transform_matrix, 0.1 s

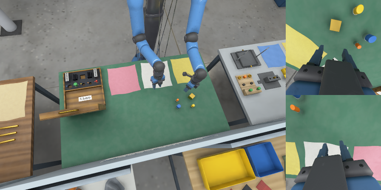R 537 -109 112, 20 5 -98, 24 -97 0, 40. L 589 140 106, 0 0 -100, 55 -83 0, 63. Base. Camera 947 -382 1166, -32 13 -94, 20 98 7
right matrix: 0.949 0.243 0.203 0.537 0.239 -0.970 0.047 -0.109 0.208 0.004 -0.978 0.112; gripper: 0.040
left matrix: 0.835 0.550 -0.002 0.589 0.550 -0.835 -0.001 0.140 -0.002 0.000 -1.000 0.106; gripper: 0.063
base: 0.000 0.000 0.000

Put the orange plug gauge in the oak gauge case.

right matrix: 0.949 0.243 0.203 0.537 0.238 -0.970 0.049 -0.111 0.209 0.002 -0.978 0.112
left matrix: 0.835 0.550 -0.001 0.589 0.550 -0.835 0.002 0.138 0.000 -0.002 -1.000 0.106
base: 0.006 0.033 0.000
